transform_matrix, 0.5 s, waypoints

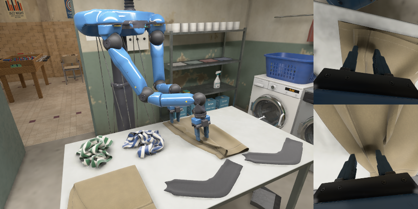R 625 -104 889, 17 -4 -98, 49 87 5, 48. L 376 4 875, 3 -2 -100, 50 86 0, 38. Base. Camera 961 -963 1476, -56 73 -39, 80 60 -3
right matrix: -0.852 0.495 0.172 0.625 0.496 0.867 -0.038 -0.104 -0.169 0.053 -0.984 0.889; gripper: 0.048
left matrix: -0.863 0.504 0.027 0.376 0.503 0.864 -0.019 0.004 -0.033 -0.003 -0.999 0.875; gripper: 0.038
base: 0.000 0.000 0.000

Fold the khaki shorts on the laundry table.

right matrix: -0.859 0.503 0.094 0.626 0.501 0.864 -0.053 -0.102 -0.108 0.002 -0.994 0.863
left matrix: -0.864 0.504 -0.001 0.376 0.504 0.864 -0.005 0.002 -0.002 -0.004 -1.000 0.858
